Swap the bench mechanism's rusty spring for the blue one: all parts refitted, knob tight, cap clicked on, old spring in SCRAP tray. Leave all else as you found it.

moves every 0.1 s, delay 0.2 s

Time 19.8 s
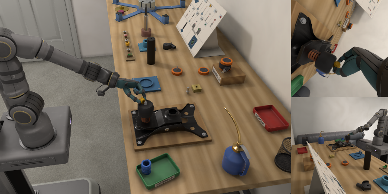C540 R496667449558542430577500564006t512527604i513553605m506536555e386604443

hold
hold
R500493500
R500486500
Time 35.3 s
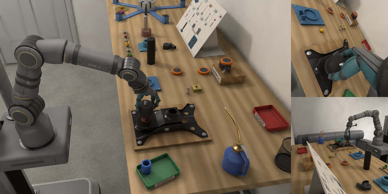C540 R500674445483598487579522558057t514506605i520577607m505575605e411608437

R500500501501434500500
R500500501500434500500
R499500500500434500500t498512499i500499500m500492499
R499500500500434501500t499504500m500497500
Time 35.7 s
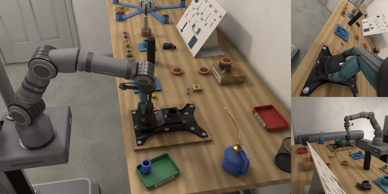C540 R500674445496598479522521595057t514506605i520577607m505575605e422614431

R499500500500437501500t500499500i500501500m499500500
R499500500500447501500t500498500m500501500
R499500499500461500500t500498500i500502500m500502500
R499500499500487500500t500498500i500502500m501502500
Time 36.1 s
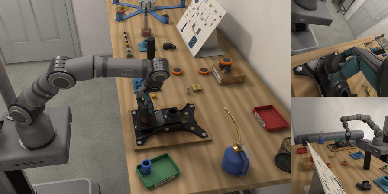C540 R500674445513598484439521576060t514505605i520578607m505576605e434623430

R500499500500513500500t499494500i500503499m500506500
R501499500500539500500t499492500i500505499m500505500
R502499500500557500500i500507498
R502500500500567500500i500508498
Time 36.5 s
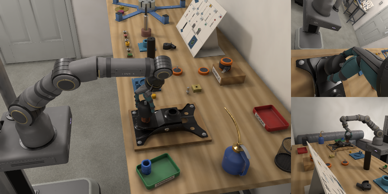C540 R500674446515598485431521569068t514500605i520581607m505581605e436625431

R501499500500571500500i500504499
R501499500500572500500i500501500
R502499499501571500500i500498500
R502500499501571500500i500497500
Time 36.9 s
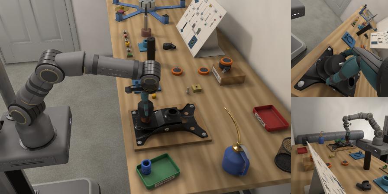C540 R500674445499598478504522598077t513495605i520587605m505583605e427617430

R502500498500571500500
R501499499500571500500i501502499
R501499499500571499500
R501499498500571499500i500504498
